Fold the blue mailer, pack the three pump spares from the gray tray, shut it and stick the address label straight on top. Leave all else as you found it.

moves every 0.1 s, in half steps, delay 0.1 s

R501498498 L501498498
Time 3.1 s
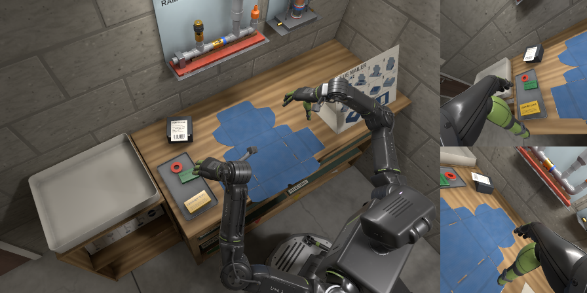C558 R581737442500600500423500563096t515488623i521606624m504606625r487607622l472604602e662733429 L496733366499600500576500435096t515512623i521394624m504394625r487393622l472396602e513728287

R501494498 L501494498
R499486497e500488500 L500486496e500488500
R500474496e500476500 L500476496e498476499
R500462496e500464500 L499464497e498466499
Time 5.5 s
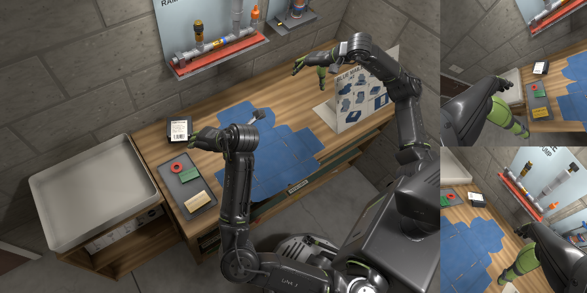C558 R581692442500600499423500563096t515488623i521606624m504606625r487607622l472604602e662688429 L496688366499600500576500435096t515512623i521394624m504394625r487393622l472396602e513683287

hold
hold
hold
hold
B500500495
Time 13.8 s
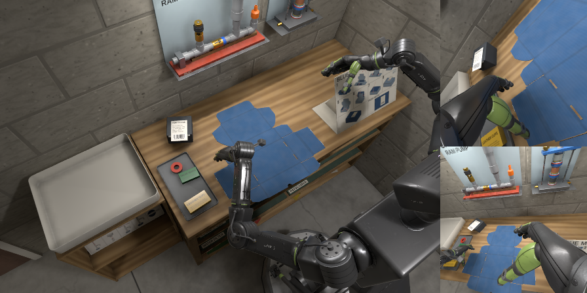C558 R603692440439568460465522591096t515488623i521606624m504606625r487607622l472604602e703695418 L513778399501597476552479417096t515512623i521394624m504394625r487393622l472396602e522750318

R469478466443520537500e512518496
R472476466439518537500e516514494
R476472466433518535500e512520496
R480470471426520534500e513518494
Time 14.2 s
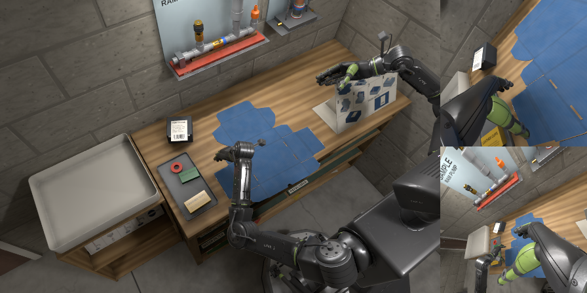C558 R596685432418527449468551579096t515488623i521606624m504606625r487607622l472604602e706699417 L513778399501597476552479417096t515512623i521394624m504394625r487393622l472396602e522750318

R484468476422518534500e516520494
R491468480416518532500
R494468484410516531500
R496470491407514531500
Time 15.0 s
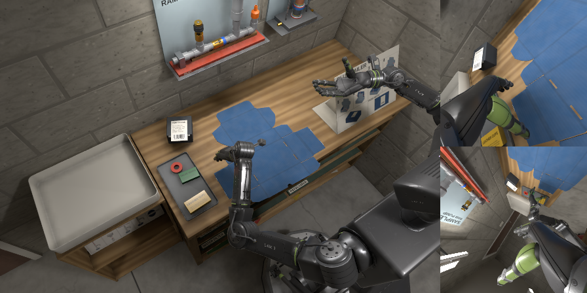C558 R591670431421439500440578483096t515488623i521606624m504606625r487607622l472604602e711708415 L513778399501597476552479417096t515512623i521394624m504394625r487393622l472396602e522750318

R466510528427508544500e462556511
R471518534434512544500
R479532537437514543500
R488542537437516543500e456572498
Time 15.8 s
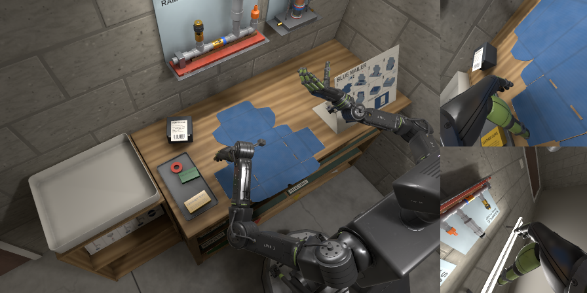C558 R586687451474447581409486461096t515488623i521606624m504606625r487607622l472604602e695734415 L513778399501597476552479417096t515512623i521394624m504394625r487393622l472396602e522750318

R532602528436526542500e466572467
R540612518437528540500e470570462
R547622508438532539500e471568456
R550626496439536537500e472564451
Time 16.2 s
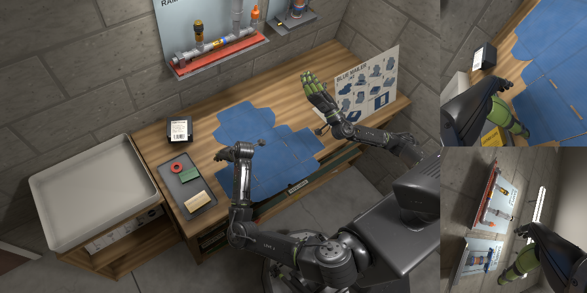C558 R595713458502489599415447496096t515488623i521606624m504606625r487607622l472604602e689750408 L513778399501597476552479417096t515512623i521394624m504394625r487393622l472396602e522750318

R555630485441538534500e472560447
R557632477441540529500e475556446
R555640476435544525500e472548451
R546636487430542517500e465534466
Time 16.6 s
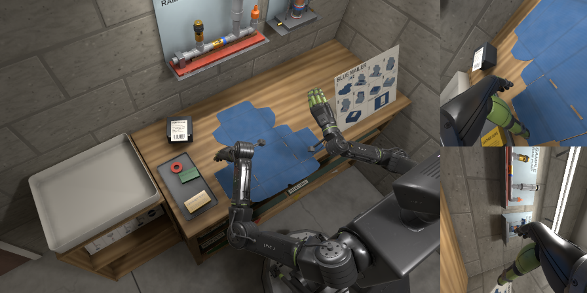C558 R608744454527537589436438545096t515488623i521606624m504606625r487607622l472604602e684763397 L513778399501597476552479417096t515512623i521394624m504394625r487393622l472396602e522750318

R527612505435532509500e463514488
R508580517443518504500e465498506
R497554519450510504500e469490516
R492538516456504506500e472488518
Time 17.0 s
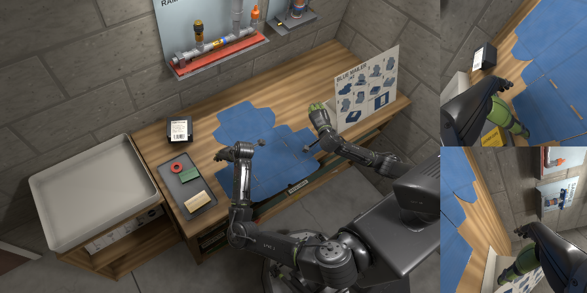C558 R613769455539576552453468582096t515488623i521606624m504606625r487607622l472604602e675767394 L513778399501597476552479417096t515512623i521394624m504394625r487393622l472396602e522750318

R491530511459502505500e475488517
R490524505461500506500e477488518
R487520501464500508500e480488516
R487516499466498509500e481488514
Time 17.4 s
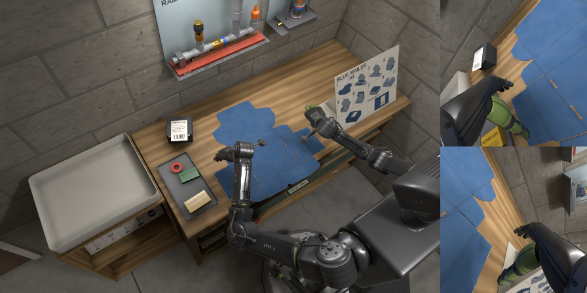C558 R610776455536589529454489588096t515488623i521606624m504606625r487607622l472604602e671765397 L513778399501597476552479417096t515512623i521394624m504394625r487393622l472396602e522750318

R486510496468496510500e483488513
R485506493472496511500e484488511
R486504491476498508500e485490509
R488500490477498507500e485490509
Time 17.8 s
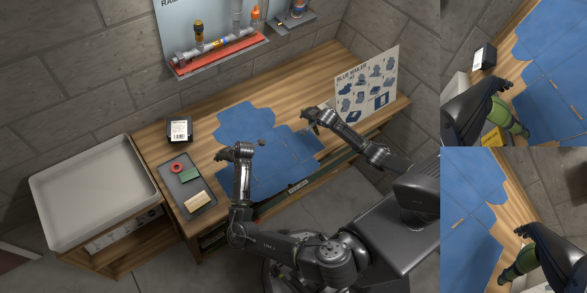C558 R606779454529595509452507587096t515488623i521606624m504606625r487607622l472604602e668762399 L513778399501597476552479417096t515512623i521394624m504394625r487393622l472396602e522750318

R488498490479496508500e487492509
R489496491483496508500e490492508
R491496492486498508500e491494506
R493496493487498506500e492494505
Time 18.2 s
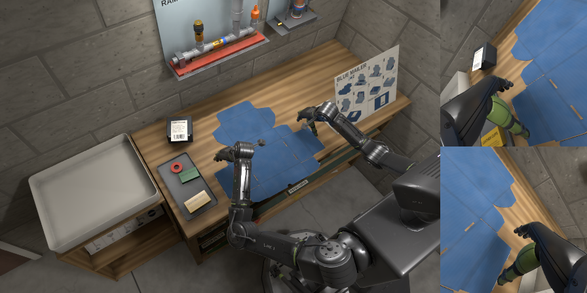C558 R604779451524597495449517585096t515488623i521606624m504606625r487607622l472604602e665760401 L513778399501597476552479417096t515512623i521394624m504394625r487393622l472396602e522750318

R494498494491498504500
R498496496496498502500
hold
R501496498499500502500
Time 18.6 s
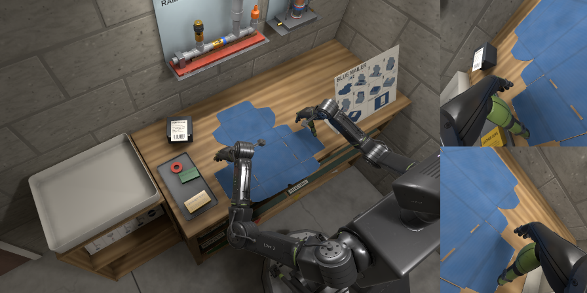C558 R602779450522597490447521583096t515488623i521606624m504606625r487607622l472604602e664760402 L513778399501597476552479417096t515512623i521394624m504394625r487393622l472396602e522750318

R501498498
hold
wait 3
R502496497
hold
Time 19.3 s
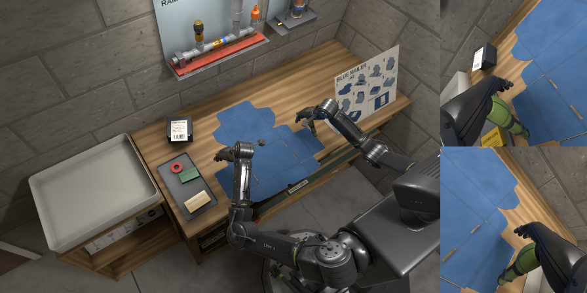C558 R602779450521597489447521582096t515488623i521606624m504606625r487607622l472604602e664760402 L513778399501597476552479417096t515512623i521394624m504394625r487393622l472396602e522750318

hold
R503508499 L502506501
R501520498 L501518503
R501538498 L502536504
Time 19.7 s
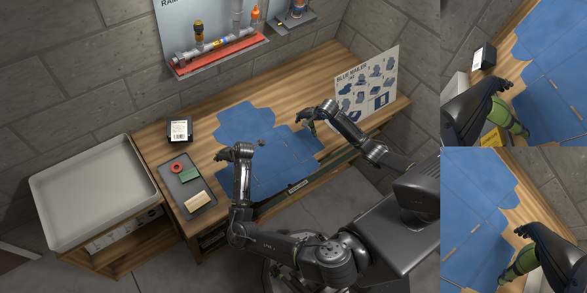C558 R602780450521597489447521583096t515488623i521606624m504606625r487607622l472604602e664760401 L513780399501597476552479417096t515512623i521394624m504394625r487393622l472396602e522750318

R501550498 L503548507
R501548498 L503548507
R500538500501502498500 L501538503
R500524500 L500524500
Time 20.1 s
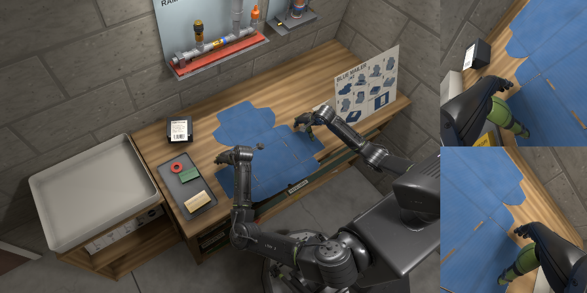C558 R602790450521597489448521583096t515488623i521606624m504606625r487607622l472604602e666763398 L513789401501597476552479417096t515512623i521394624m504394625r487393622l472396602e524753318

R501512498 L501510498
hold
hold
R501498498 L501498498
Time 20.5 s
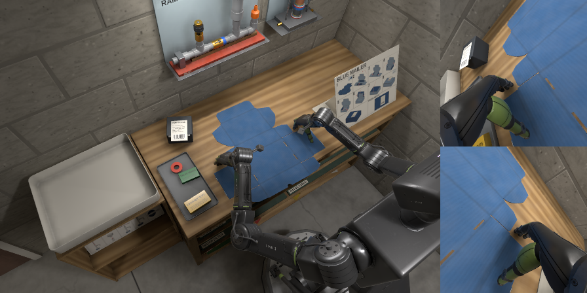C558 R602793450522597489448521583096t515488623i521606624m504606625r487607622l472604602e666764397 L513792401501597476552479417096t515512623i521394624m504394625r487393622l472396602e525754317

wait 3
R501500498 L501500498
hold
R501500498 L501500498
R502500497 L502500497
R504500493 L504502493
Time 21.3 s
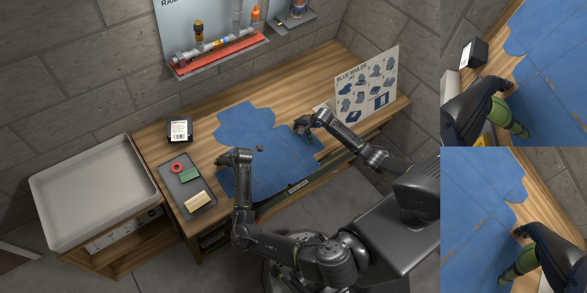C558 R602793450522597489448521583096t515488623i521606624m504606625r487607622l472604602e666764397 L513792401501597476552479417096t515512623i521394624m504394625r487393622l472396602e525754317

R507500488 L507500488
R511500483 L512500481
R515500476 L515500472
R516500470 L518500464
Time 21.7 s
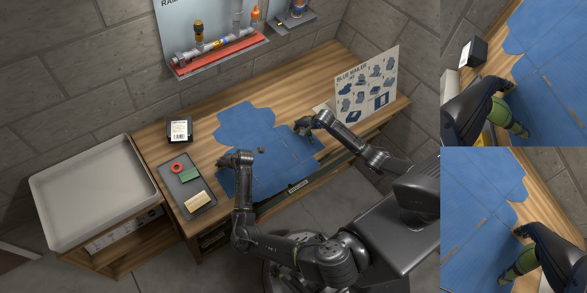C558 R603793448522597490448520583096t515488623i521606624m504607625r487607622l472604602e668765396 L515793399501597476552479417096t515512623i521394624m504393625r487393622l472396602e525755315

R520500465m500498501 L524500458
R522500462 L528500452500500500500
R523500460m501498501 L529500450
R523500460m501497500 L527500451m500501500
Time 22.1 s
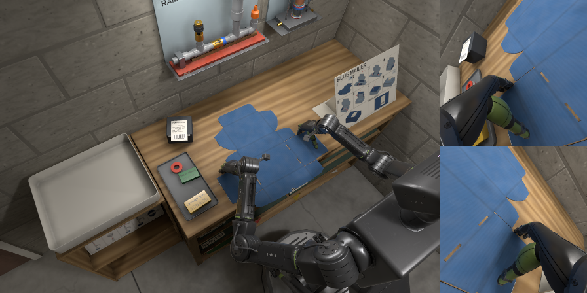C558 R607793441521597490448520583096t515488623i521606624m504608625r487607622l472604602e672768393 L520793390500597477552480417096t515512623i521394624m504393625r487393622l472396602e525758307

R520500465 L524500458
R515500472 L520500465m500502501
R512500481 L513500475
R507500488 L510500485
